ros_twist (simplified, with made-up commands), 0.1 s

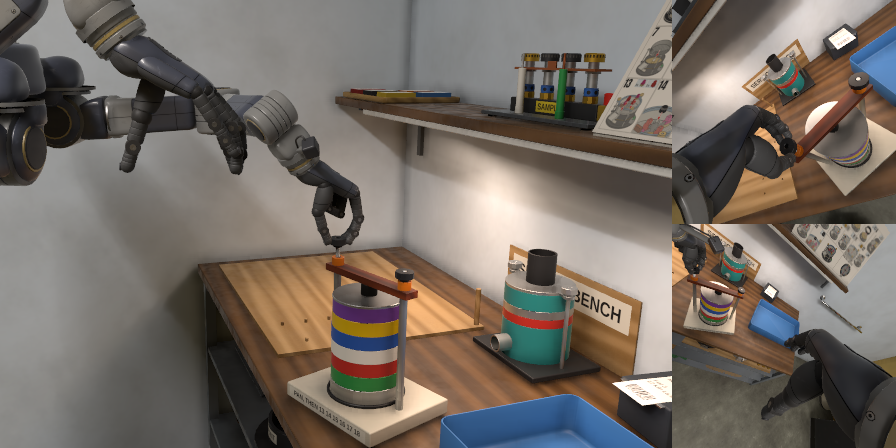R 339 -431 474, 0 0 -100, 100 0 0, 96, tips 15 -12 123, 21 106 124, 4 106 125, -13 107 122, -28 104 102. L 579 -84 288, 0 0 -100, -97 -26 0, 20, tips 15 -30 124, 24 -65 125, 7 -65 125, -10 -43 56, -22 -42 51. Base. Camera 379 -1206 589, 17 96 -24, 99 -17 2

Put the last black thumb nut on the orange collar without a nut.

right_twist: {linear: {x: 0.000, y: 0.000, z: 0.000}, angular: {x: 0.00, y: 0.00, z: 0.00}}
right_gripper: {position: 0.096}
right_thumb: {thumb_x: 0.000, thumb_y: 0.000, thumb_z: 0.000}
right_index: {index_x: 0.000, index_y: 0.000, index_z: 0.000}
right_middle: {middle_x: 0.000, middle_y: 0.000, middle_z: 0.000}
right_ring: {ring_x: 0.000, ring_y: 0.000, ring_z: 0.000}
right_little: {little_x: 0.000, little_y: 0.000, little_z: 0.000}
left_twist: {linear: {x: 0.004, y: 0.010, z: -0.012}, angular: {x: 0.00, y: 0.00, z: 0.00}}
left_gripper: {position: 0.005}
left_thumb: {thumb_x: 0.000, thumb_y: 0.000, thumb_z: 0.000}
left_index: {index_x: 0.000, index_y: 0.000, index_z: 0.000}
left_middle: {middle_x: 0.000, middle_y: 0.000, middle_z: 0.000}
left_ring: {ring_x: 0.000, ring_y: 0.000, ring_z: 0.000}
left_little: {little_x: 0.000, little_y: 0.000, little_z: 0.000}
cmd_vel: {linear: {x: 0.000, y: 0.000}, angular: {z: 0.00}}
